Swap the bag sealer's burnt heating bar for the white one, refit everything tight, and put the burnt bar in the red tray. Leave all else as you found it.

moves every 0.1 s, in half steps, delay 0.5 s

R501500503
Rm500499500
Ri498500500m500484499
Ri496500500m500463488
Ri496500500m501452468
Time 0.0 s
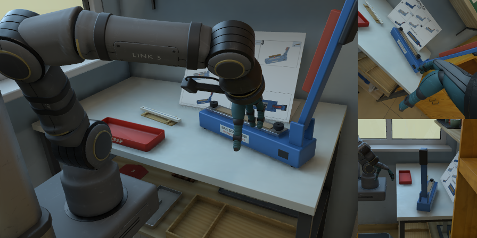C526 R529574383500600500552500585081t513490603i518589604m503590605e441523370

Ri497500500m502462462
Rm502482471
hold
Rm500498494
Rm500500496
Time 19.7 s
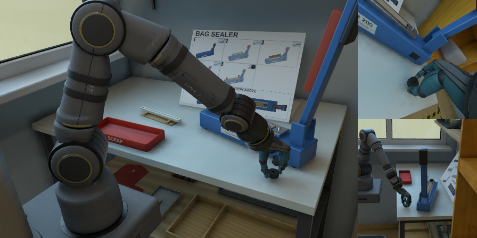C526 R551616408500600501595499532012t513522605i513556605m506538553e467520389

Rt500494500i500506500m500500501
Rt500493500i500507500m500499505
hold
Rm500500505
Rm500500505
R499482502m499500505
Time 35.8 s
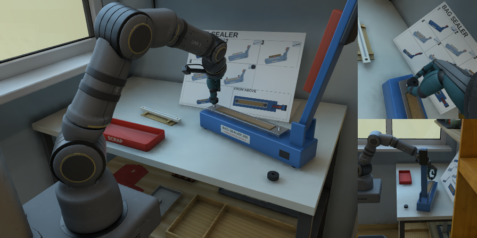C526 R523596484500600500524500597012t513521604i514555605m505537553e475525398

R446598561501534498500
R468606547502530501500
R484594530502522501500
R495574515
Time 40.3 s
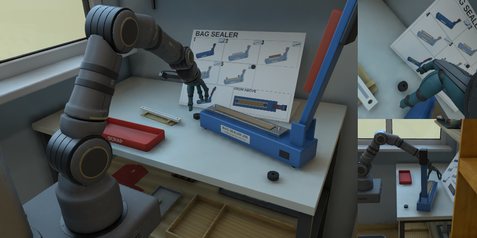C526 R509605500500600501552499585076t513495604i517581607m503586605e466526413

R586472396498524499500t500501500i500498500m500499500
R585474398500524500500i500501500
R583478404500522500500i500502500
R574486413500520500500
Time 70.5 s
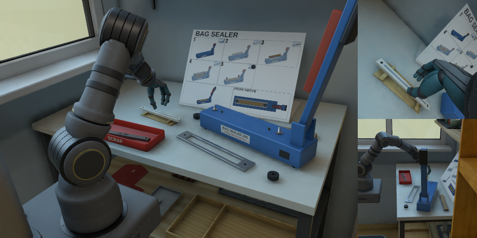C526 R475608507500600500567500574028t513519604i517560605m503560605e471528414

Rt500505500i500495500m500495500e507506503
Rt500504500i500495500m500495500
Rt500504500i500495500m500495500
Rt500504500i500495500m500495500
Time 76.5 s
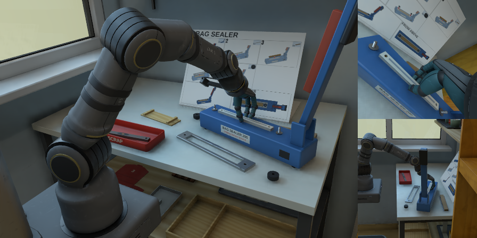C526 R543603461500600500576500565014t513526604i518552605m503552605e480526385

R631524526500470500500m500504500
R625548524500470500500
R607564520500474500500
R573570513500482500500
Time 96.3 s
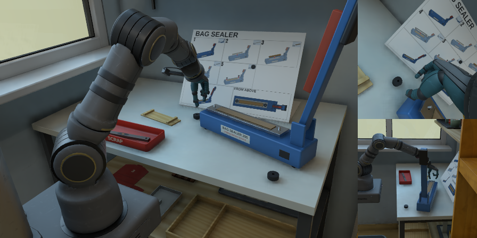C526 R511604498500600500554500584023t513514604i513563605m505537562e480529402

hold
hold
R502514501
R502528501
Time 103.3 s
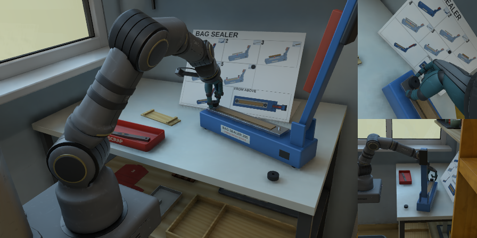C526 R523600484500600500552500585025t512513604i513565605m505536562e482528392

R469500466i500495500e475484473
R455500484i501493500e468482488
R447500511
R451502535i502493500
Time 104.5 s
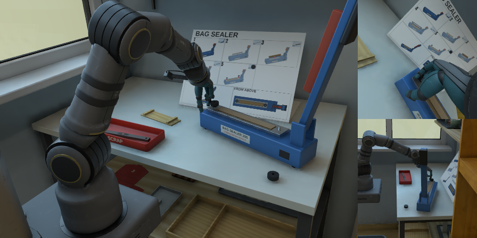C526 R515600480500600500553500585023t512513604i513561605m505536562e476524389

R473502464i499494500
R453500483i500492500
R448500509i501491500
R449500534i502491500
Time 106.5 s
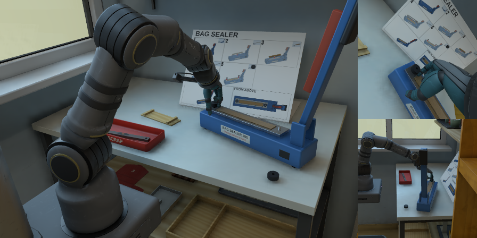C526 R521601474500600500553500585029t512513604i510571605m505536562e477524385

R546496510i499505500
R541494512i498506500
R526494511
hold
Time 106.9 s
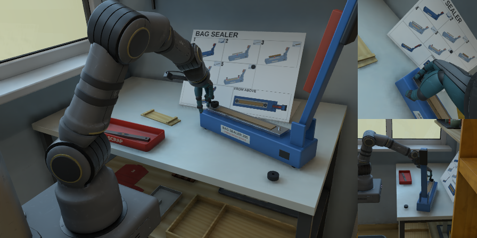C526 R515600480500600500553500585023t512513604i513561605m505536562e475524389

Ri500499500
hold
hold
R496502494
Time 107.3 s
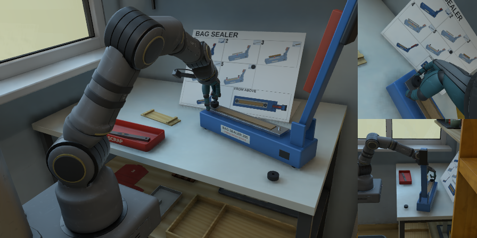C526 R521600483500600500552500585026t512513604i513566605m505536562e481527391

R494504484
R501504474
R510502467
R508502462
R499500458
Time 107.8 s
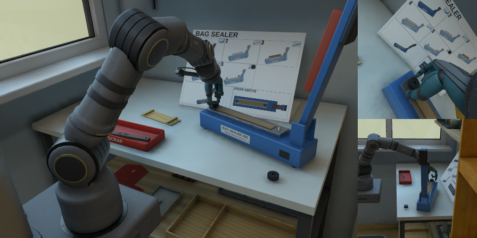C526 R523600484500600500552500585026t512513604i513566605m505536562e482528392

R483500464
R474500471
R488500477i501495500e490496478
R510500487i502494500e512508483
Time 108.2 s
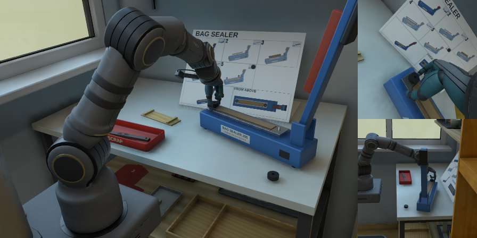C526 R523600480500600500552500585026t512513604i512567605m505536562e481527390

R536500523i502494500e540524509
R544500557
R522502569i500499500
R489502559i500502500
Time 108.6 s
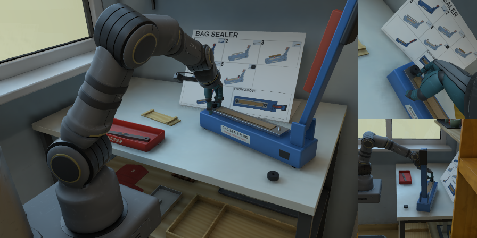C526 R521600474500600500553500585027t512513604i511569605m505536562e477525386

R472500527
R475498502
R491498481
R505500469
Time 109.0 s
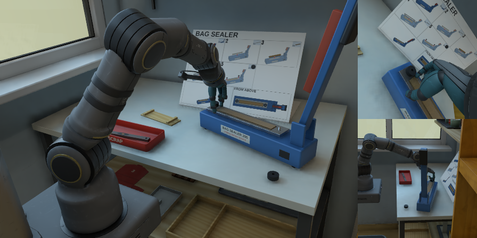C526 R526600478500600500552500585024t512513604i513563605m505536562e481527386

R506500461
R499500458
R484500462
R474500471i500497500
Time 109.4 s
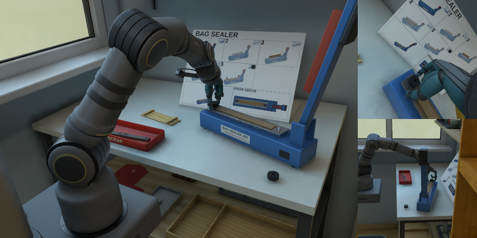C526 R522600483500600500552500585025t512513604i513565605m505536562e482528391

R488500477i500495500
R510500487i501494500
R534500522
R544500557i501497500
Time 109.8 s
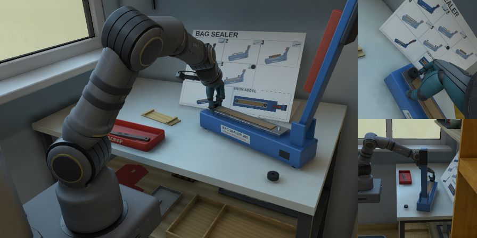C526 R523600477500600500552500585027t512513604i513569605m505536562e480526388

R522500569
R491502559i500501500e518514539
R473500530i500502500
R475500502
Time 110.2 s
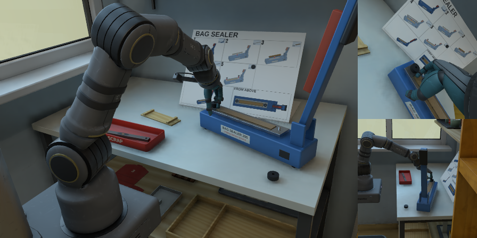C526 R522600474500600500553500585025t512513604i512565605m505536562e477524385

R491498481
R506500468i500501500
R506500461
R497500459
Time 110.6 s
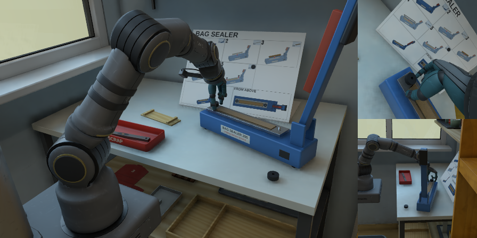C526 R525600483500600500552500585025t512513604i513564605m505536562e483528391

R481500463
R474500471i500497500
R488500477
R510500487i501494500
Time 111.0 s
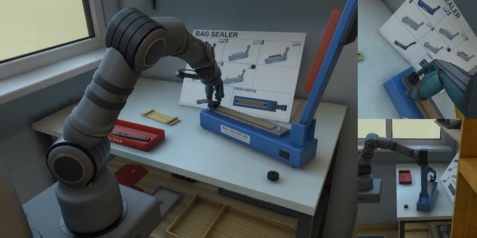C526 R523600480500600500552500585026t512513604i513567605m505536562e481527390

R536498523i502494500
R546500558
R522502569i501499500
R489502559i500502500
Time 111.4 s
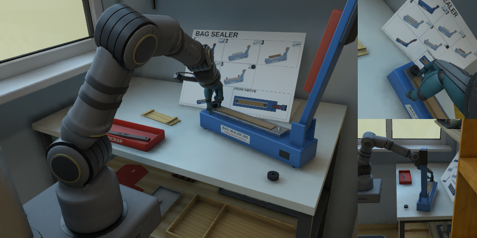C526 R521600474500600500553500585028t512513604i511570605m505536562e478525386

R472500529
R475498502
R493498477
R504500462
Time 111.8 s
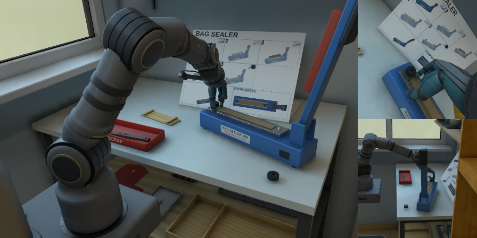C526 R526600478500600500552500585024t512513604i513563605m505536562e481527387

R503500455e490492463
R495500454e484490462
R497500463e490494469
R509500480i500495500e503502484
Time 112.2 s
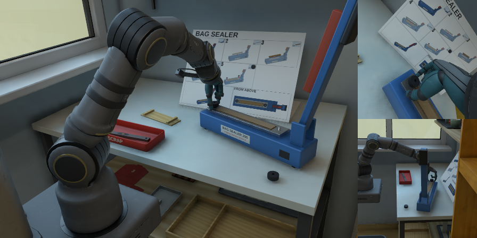C526 R522600483500600500552500585025t512513604i513565605m505536562e481527392

R525498518e526516511
R534500551i500496500
R513500563
R487502553500498500500t500502500
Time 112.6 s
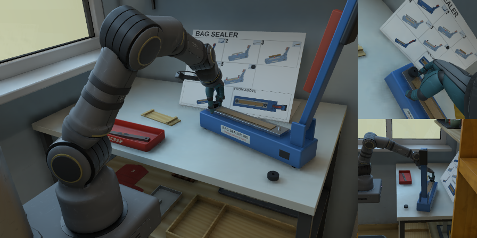C526 R523600475500600500553500585027t512513604i512569605m505536562e479526386

R476498533500492500500t501505500i501495500
R484496517501484498500t500502500i501500500
R492496507500478500500i500501500
R499496502500472500500
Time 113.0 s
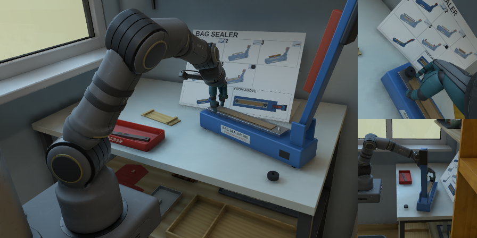C526 R526600479500600500552500585025t512513604i512564605m505536562e482527387

R499496502500464500500
R500498500502458501500t500502500i500497500
R500498500502468501500t500508500i500495500
Rt500510500i500495500
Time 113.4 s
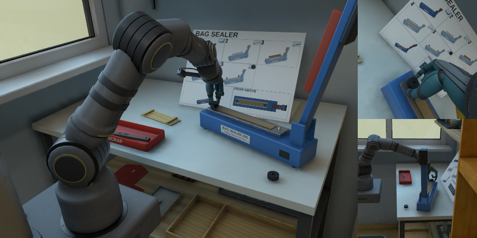C526 R523600484500600500548500588021t513516604i513562605m505536562e484529391

Rt500504500i500495500
Rt500498500i500495500
R502500501t500501500i500497500
R502500501500506500500t500506499i500496499
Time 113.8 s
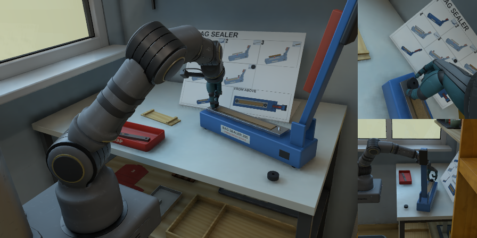C526 R523600484500600500530500595021t513516604i513562605m505536562e489533388

R500502500498530499500t501513497i501492497m500500498
R500502500498556499500t501518495i502486495m500500497
R499500502500576500500
R500500500500586500500t503517495m500500497e411446561
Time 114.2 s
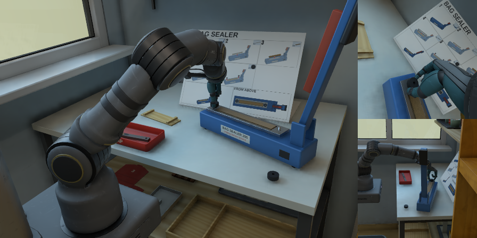C526 R523600484500600500525500597016t513518605i513557605m505536562e492536387

R502498501502590501500i502487496m500500497
R502496501503586499500
R502496501502564496500t505516496m500500497
R501496503502538496500
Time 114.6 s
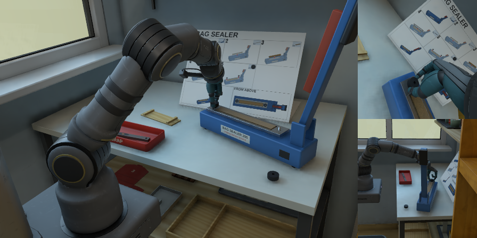C526 R523600484500600499542501591012t511521604i513555604m505536560e488532389

hold
Rm500500498
hold
hold
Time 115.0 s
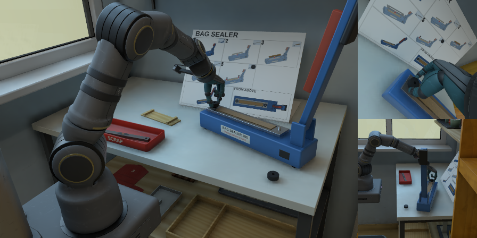C526 R523600484499600500578501563012t510521604i513555605m506536557e475525398

R501498503499528502500
R501498503499554502500t506517495m500501499
R501498503500576500500
R501498503500586500500
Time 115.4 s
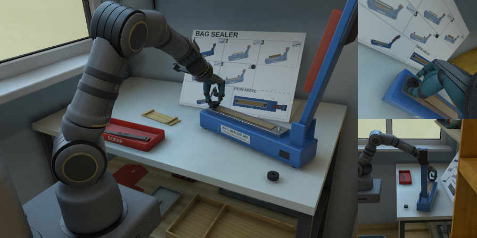C526 R523600484500600500584500554012t510521604i513555605m506536554e472524401

R501498503501590498500
R501498503499588497500e518534558
R499498502499566497500t508518495
hold
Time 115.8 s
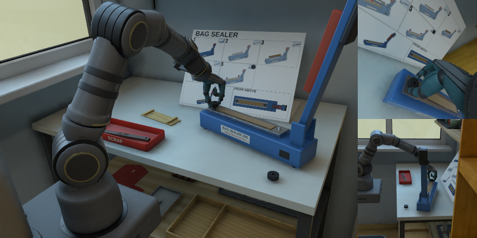C526 R523600484499600500592501539012t510521604i513555605m506537553e472524403

Rt511518495
R500498504
hold
Rt512517495
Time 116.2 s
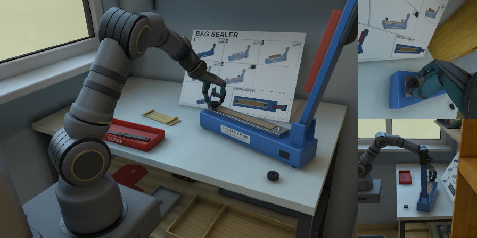C526 R523600484500600500600501494013t508521604i514555605m506537553e473528411

R502500501
hold
Rt513517495
R501500503
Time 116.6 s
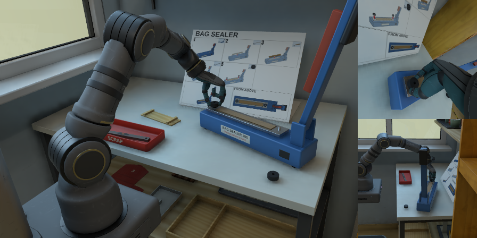C526 R523600484500600500598500483012t508521604i514555605m506537553e474530414

hold
Rt508511498i500492498
R501498507t501503500i500498500
R500498509500496500500t499499500i500501500
R500498509499474502500t500499500i501501500
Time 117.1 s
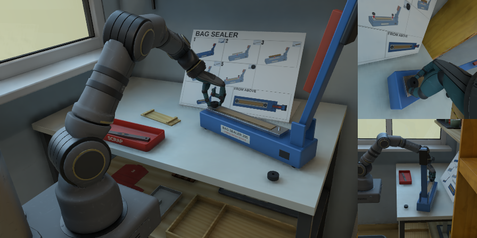C526 R523600483500600500599500483012t510522604i514554605m506537553e474530414

R499500506499450502500t502498500i501502500
R499500502500432500500t502498500i501502500
R500500500502424501500t503495500i500505500m500499502
R501500498502422501500t503496500i499505500m500500505
R500498500500420500500i499504500m500500506
R501498498500420500500t502499500i499502500m500500505
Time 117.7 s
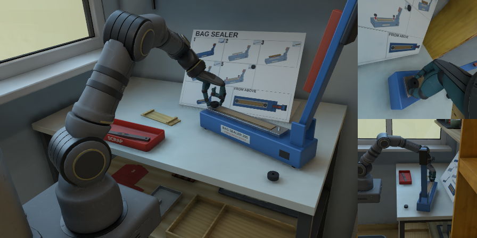C526 R523600484500600500599500486015t507520604i513557605m506537553e474529414

R500498500500420500500t501505500i499497500m500500506e517496453
R503500499502422501500t501506500i500496500
R503500499502428501500
R503498499503450499500t500504500i500496500
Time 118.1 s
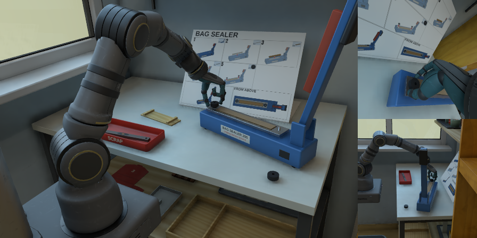C526 R523600485500600500597500524021t511516604i514561605m506537555e472526407

Rt500499500i500496500
Ri500496500
R502500501500508500500t499501500i500499500
R502502501499536502500t500509498i501494498m500500498
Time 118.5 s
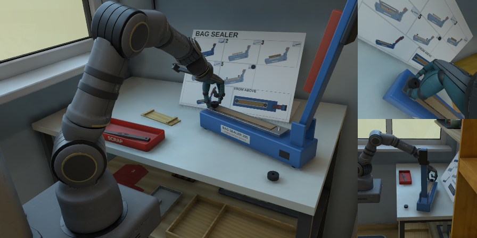C526 R523600485500600499578501563018t512518604i512560605m506537562e474524400

R500500500499564502500t500513497i501491497m500500497
R500498500500584500500t501509498i501494498e467494549
R502496501501594498500m500500497
R503496499501598498500t502508499i501492499m500500497
